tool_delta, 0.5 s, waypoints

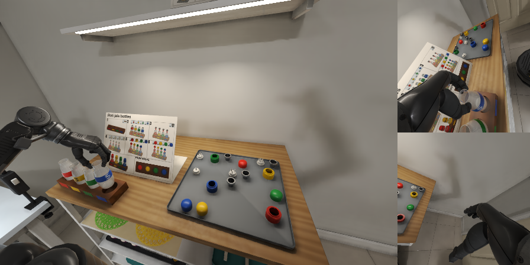R 374 100 112, 0 100 0, 64 0 77, 96, tips 15 -12 123, 21 106 124, 4 106 125, -13 107 122, -28 104 102. L -409 340 413, 0 100 0, -94 0 -33, 29, tips 14 -25 124, 24 -68 125, 6 -69 125, -10 -43 56, -22 -42 50. Base. Camera 509, -4 49 87, 100 7 0

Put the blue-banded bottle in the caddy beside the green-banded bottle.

R500500500500500500500t500500500 L500500540500500500485t501484496i499507498m500508498r500501500l500500500 B500500500
